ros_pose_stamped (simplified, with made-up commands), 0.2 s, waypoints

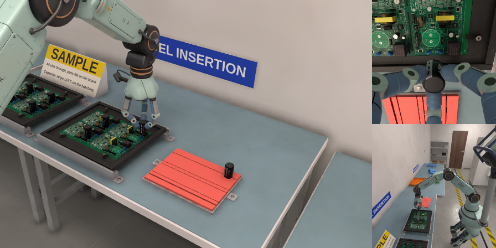R 566 49 93, -1 0 -100, 85 -53 -1, 19, tips 0 -17 146, 15 8 146, -16 10 146. Base. Camera -161 -539 682, 72 44 -54, 54 -84 4
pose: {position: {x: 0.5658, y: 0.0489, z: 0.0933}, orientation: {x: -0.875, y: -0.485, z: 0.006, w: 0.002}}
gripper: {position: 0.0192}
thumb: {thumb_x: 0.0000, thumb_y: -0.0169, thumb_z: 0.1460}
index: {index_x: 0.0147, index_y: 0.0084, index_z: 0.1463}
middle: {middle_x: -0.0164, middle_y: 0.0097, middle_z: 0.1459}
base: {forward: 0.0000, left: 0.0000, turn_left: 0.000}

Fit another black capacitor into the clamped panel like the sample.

pose: {position: {x: 0.5628, y: 0.0748, z: 0.0826}, orientation: {x: -0.941, y: -0.339, z: 0.006, w: 0.002}}
gripper: {position: 0.0051}
thumb: {thumb_x: 0.0000, thumb_y: -0.0049, thumb_z: 0.1406}
index: {index_x: -0.0010, index_y: -0.0009, index_z: 0.1375}
middle: {middle_x: -0.0018, middle_y: 0.0011, middle_z: 0.1382}
base: {forward: 0.0001, left: 0.0004, turn_left: 0.000}
